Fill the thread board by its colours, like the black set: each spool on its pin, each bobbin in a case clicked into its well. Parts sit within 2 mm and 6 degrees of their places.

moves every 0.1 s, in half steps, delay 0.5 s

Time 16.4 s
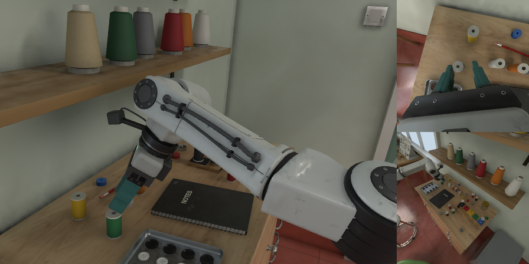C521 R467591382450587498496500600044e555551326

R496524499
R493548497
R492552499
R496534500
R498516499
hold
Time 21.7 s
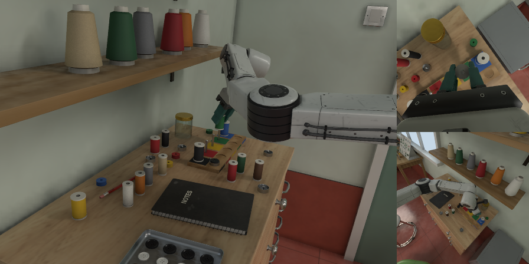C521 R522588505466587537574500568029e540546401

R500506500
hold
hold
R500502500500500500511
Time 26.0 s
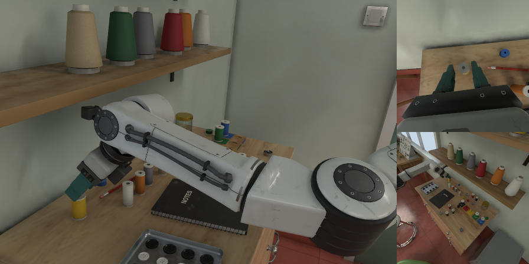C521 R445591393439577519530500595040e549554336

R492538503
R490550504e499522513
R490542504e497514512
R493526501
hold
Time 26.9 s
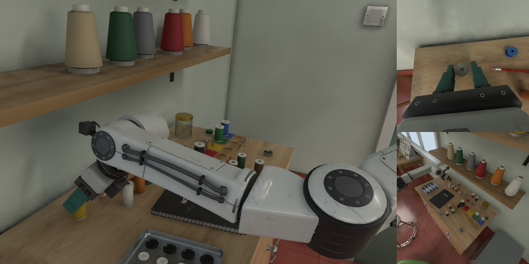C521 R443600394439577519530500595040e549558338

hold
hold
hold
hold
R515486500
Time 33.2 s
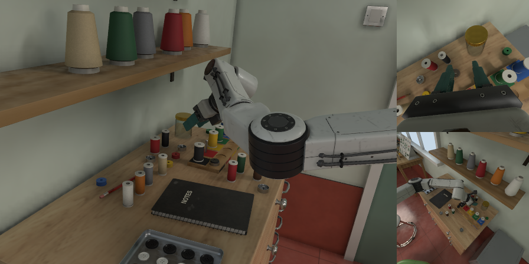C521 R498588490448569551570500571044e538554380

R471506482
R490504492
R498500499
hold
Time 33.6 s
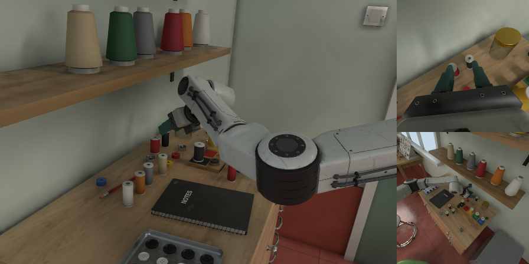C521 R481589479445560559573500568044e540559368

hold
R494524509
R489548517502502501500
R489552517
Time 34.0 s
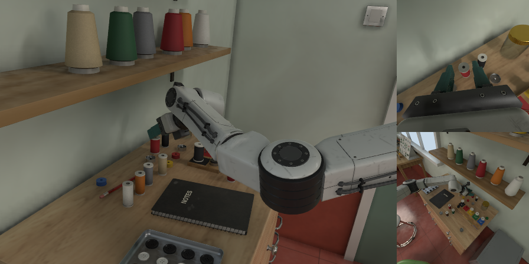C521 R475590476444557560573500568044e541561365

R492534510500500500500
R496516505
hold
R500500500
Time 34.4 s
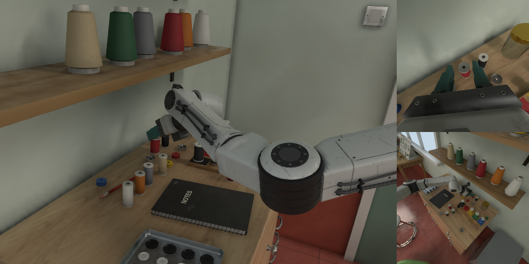C521 R474594477444557560573500568044e541561366

hold
hold
R500500500500500500482
hold
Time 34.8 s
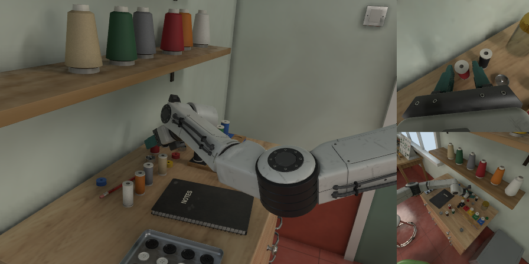C521 R472600479444557560574500568044e542565369

hold
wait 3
R509486499
R527464498500498500496
R547444495500496500500
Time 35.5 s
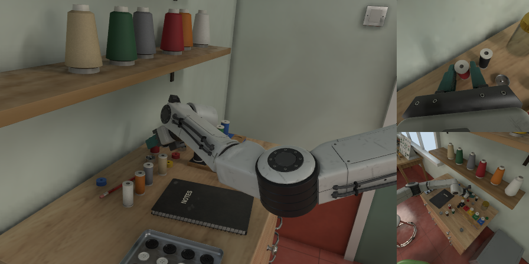C521 R472600479444557560574500568030e542565369

R564438496500490500500
R578444499500488500500
R589456499500486500500
R593472499500486500500
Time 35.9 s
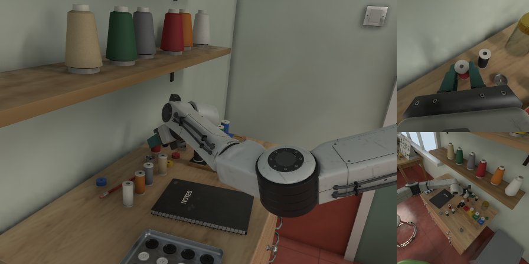C521 R474598479444557560574500568029e542565369

R592484500500486500500
R585496502500488500500
R575504502500490500500
R551506501
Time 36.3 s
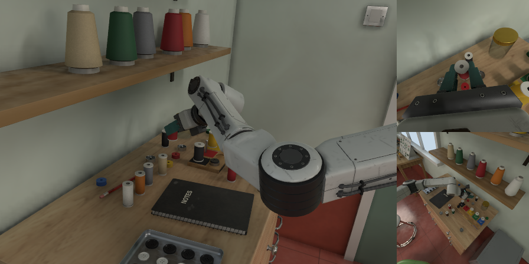C521 R488587478440557557569500572029e541562365

R523502501
R506500500
hold
hold
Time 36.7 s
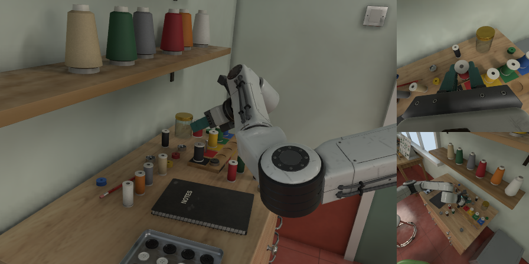C521 R506584478435557551562500578029e541562365

R503506499
R503512499
R503518499
R501522498
R501534498
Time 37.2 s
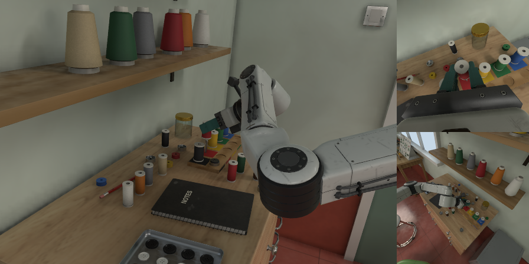C521 R511585478435557550561500579029e542563366

R500544500
R502542501
R502530501
R502518501
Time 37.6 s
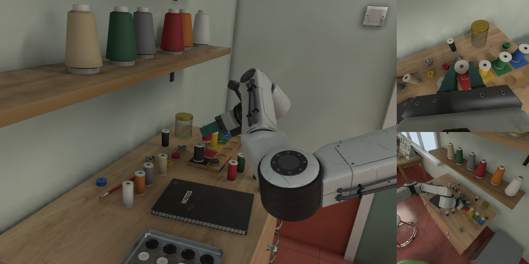C521 R511588478435557550561500579029e542565366

hold
hold
R500500500500500500510
R500500500500500500507
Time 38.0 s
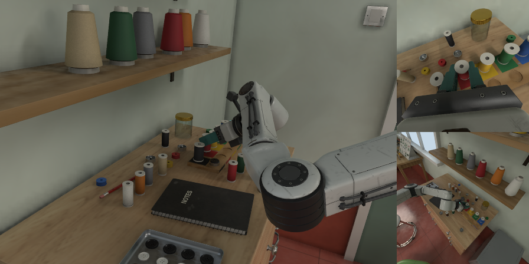C521 R511596477435557550561500579029e544569365

hold
hold
R499494502
R490476509498500499500
R479458515499498497500
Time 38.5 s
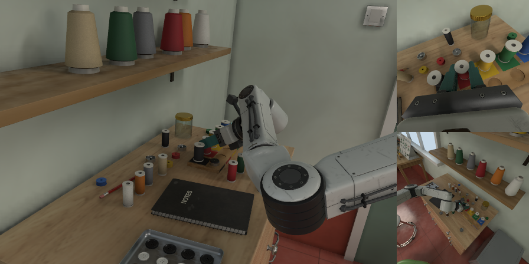C521 R512597478435557550561500579029e544571365

R471456514496494494500
R467468506493492491500
R461482491492490488500
R454494475492488488500
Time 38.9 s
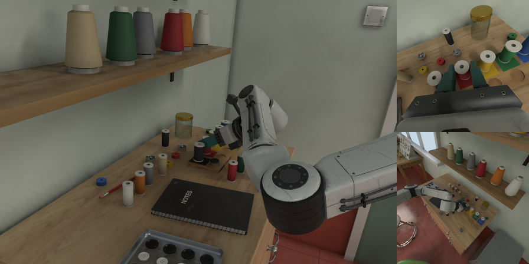C521 R511597478435557550561500579036e544570365

R447510455490486483500
R442522440487482480500
R441536431487480478500
R447544429488480476500
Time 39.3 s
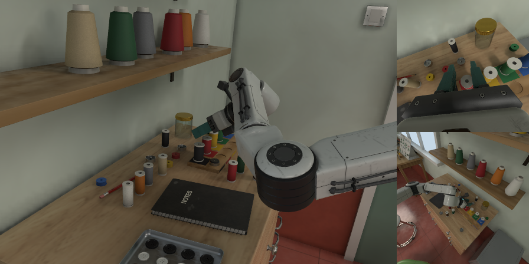C521 R505589480436562545557500582036e541563370

R454542436491484479500
R464534449494490487500
R480520470496494494500
hold
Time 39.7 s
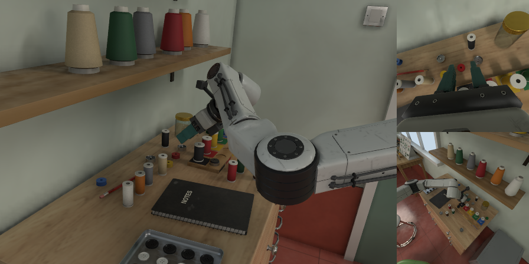C521 R494592470440573533548500588036e540560370

hold
hold
R499510502
R497518503
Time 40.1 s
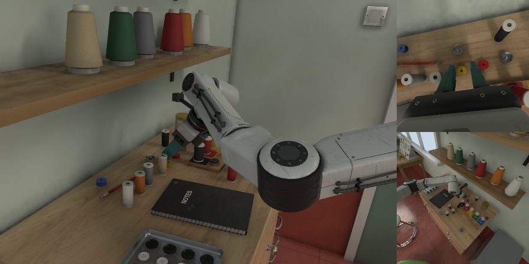C521 R485600458447582523539500592036e541561366

R497520503
R497514501
hold
R500502500
hold
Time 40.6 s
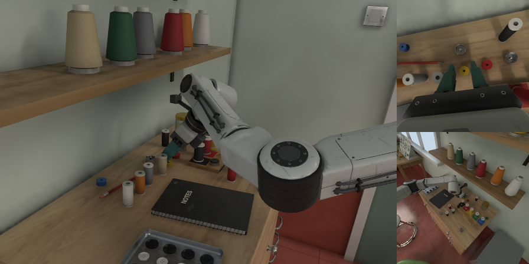C521 R484601457447582522538500593036e541561366

hold
R500500500500500500485
hold
hold
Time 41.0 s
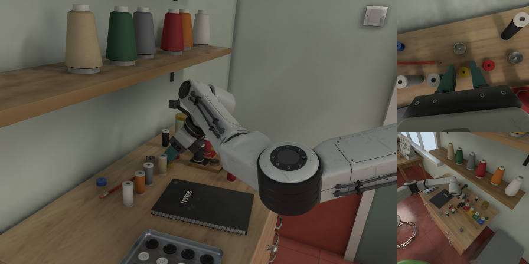C521 R483604458447582522538500593036e541563367

hold
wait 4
R510486496500502500496
R526464489
R545444479500504500500
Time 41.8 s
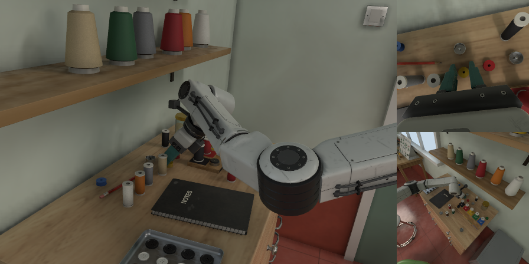C521 R483604458447582522538500593025e541563367

R563436471500510500500
R577442464500514500500
R587454461500514500500
R592468459501514498500
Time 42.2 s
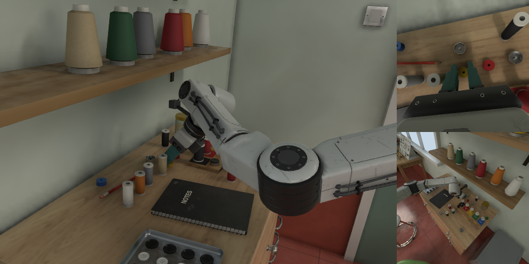C521 R484603458447582522538500592024e541563366

R595478456501516498500
R596488454500516500500
R598496455498516499500
R597508457498514499500
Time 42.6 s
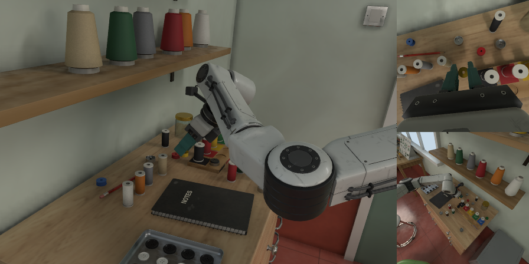C521 R496592452448582525544500590024e542559357

R598520460501514498500
R594532464501516498500
R588542469500516500500
R578544473498512499500
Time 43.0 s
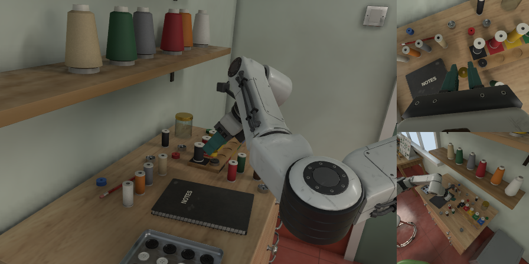C521 R516587443451581531554500584024e546559345

R565538479499508497500
R545528486501504498500
R522514494500502500500
hold
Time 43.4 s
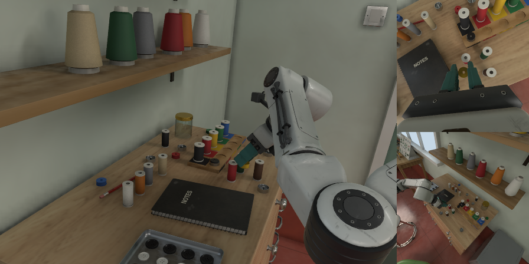C521 R536590434455582536562500578024e553564334

hold
hold
R492502510
R484508517
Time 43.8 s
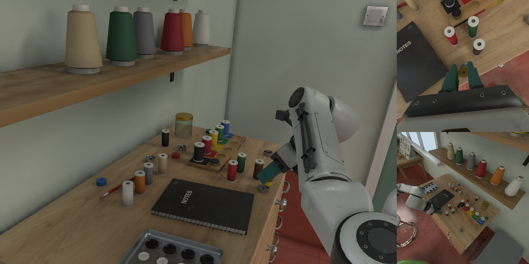C521 R549598430457582539567500574024e560569328

R485510516
R491508507
R497508503
R500510500
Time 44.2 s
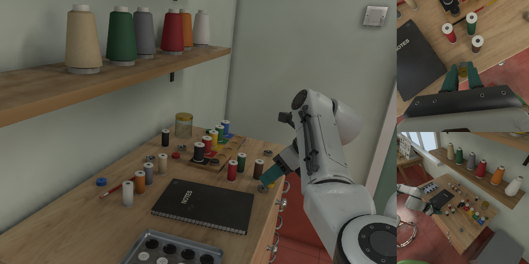C521 R550599430457582539567500574024e560570328

R500508500
hold
R500500500
hold
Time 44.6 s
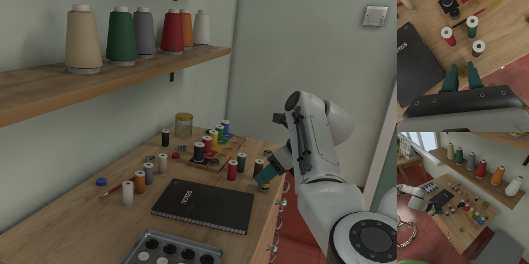C521 R547601432458582539567500574024e559570330

hold
R500500500500500500515
hold
hold
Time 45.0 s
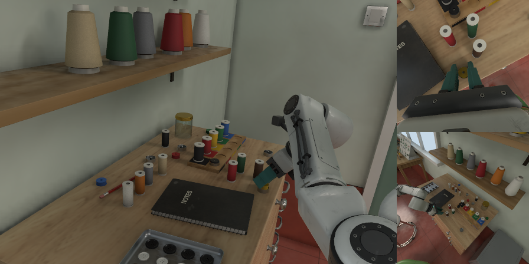C521 R547602432457582539567500574024e559571330

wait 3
R503504499
R503512497
R503512499
R501506498
hold
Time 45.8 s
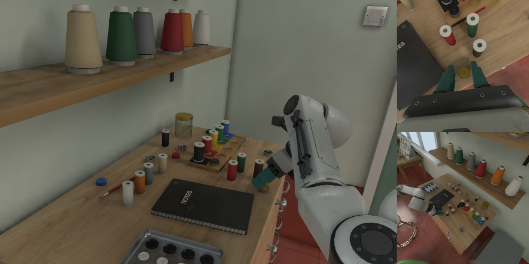C521 R547602432457582539567500574039e559571330

R500500500
hold
hold
hold
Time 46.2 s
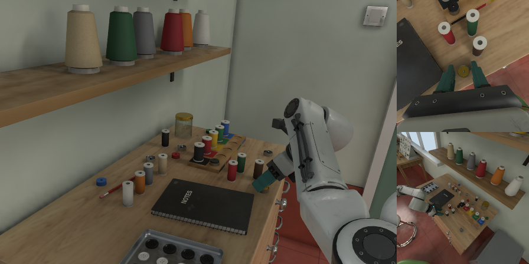C521 R547604432457582539567500574039e560572329

R500500500500500500485
hold
hold
hold
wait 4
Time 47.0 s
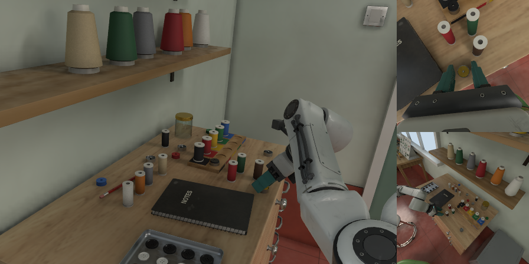C521 R547604432457582539567500574039e560572329

R497482501
R488452504
R478432517
R471430536
R468440558
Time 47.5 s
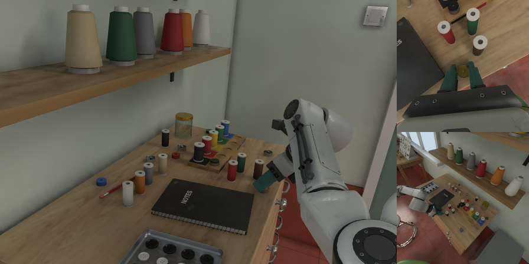C521 R547604432457582539567500574028e560572329

R468458580
R472478597
R473492605
R474506608
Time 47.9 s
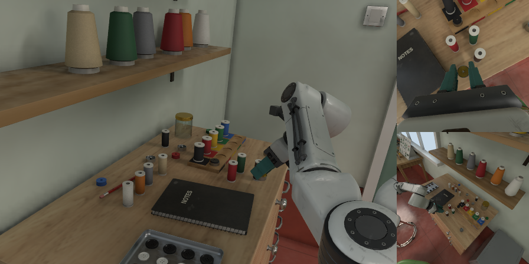C521 R544594434458582539567500574028e556567331

R472522607
R472536603
R472544597
R475546585
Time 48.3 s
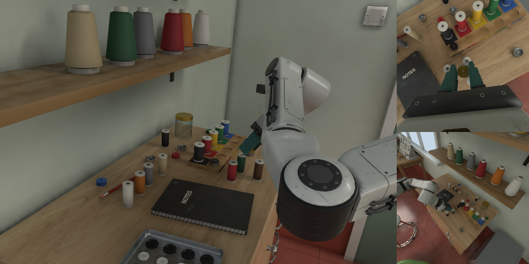C521 R538587452458582538567500574028e545560348

R480542572
R487530549
R494514521
hold
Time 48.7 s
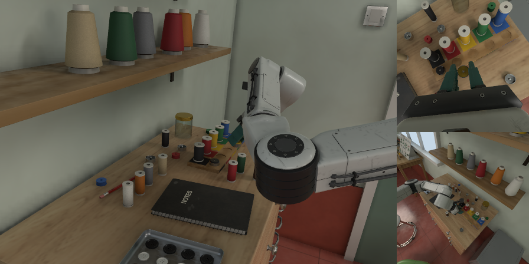C521 R532592474458582538567500574028e540559369

hold
hold
R501506498
R501512498
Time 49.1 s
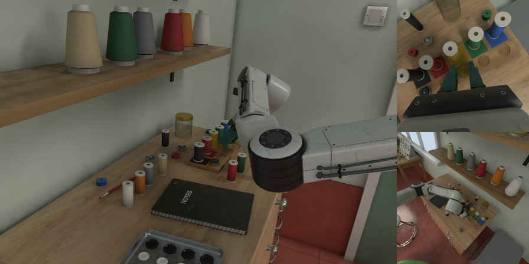C521 R528599487457582539567500574028e540562383

R501514498
R500512500
hold
hold
R501504498499500497510
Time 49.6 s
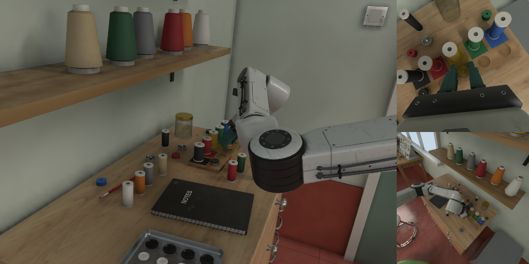C521 R528600487457582539567500574028e540563383

R501504498499500497506
hold
R500504500
hold
R500500500
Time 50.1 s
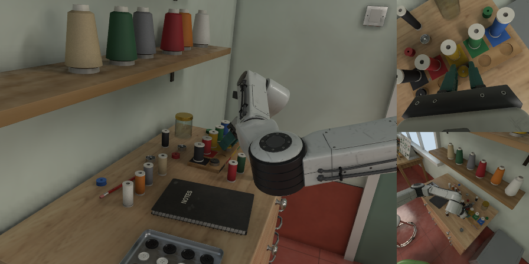C521 R528602487457581539567500574028e541564382

R499492502
R497476503
R497472503
hold
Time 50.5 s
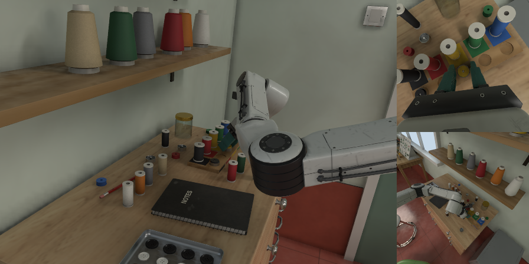C521 R528602486458582539567500574034e541564382

hold
hold
R500498500499500502480
hold
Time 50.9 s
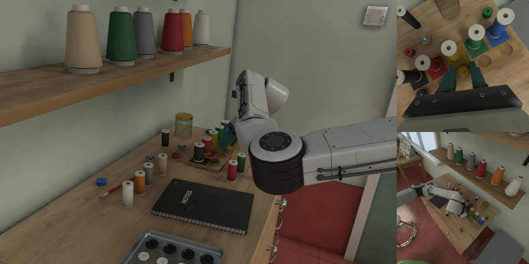C521 R528600487458582539567500574034e541563383

hold
hold
hold
hold
R500502500
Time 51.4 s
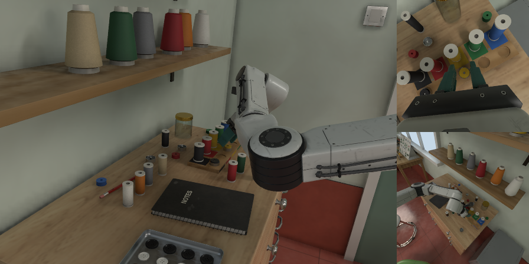C521 R528598487458582538567500574034e540562383

R500508500
R500510500
hold
hold
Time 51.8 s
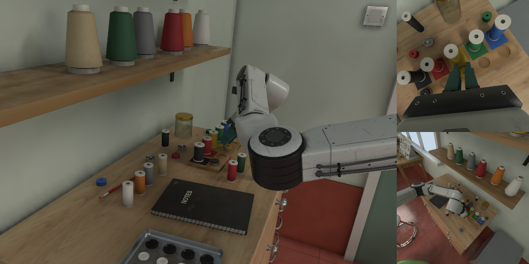C521 R528598487457582538567500574014e540561383

R500516500
R500530500
R500540500
R501546498499500497500
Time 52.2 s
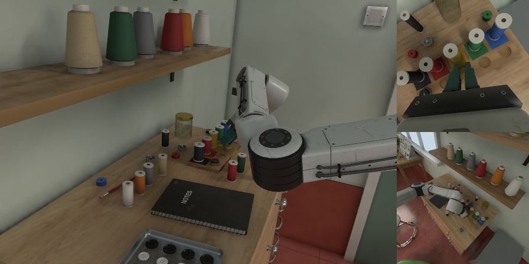C521 R528599487457582539567500574014e540562383

R501548498
R499502502500500500500
hold
R499502502
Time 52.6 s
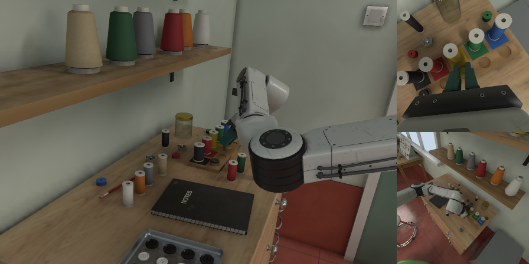C521 R528600487457581539567500574014e540563383

hold
hold
R512480496498500499522
R525456493501502503500
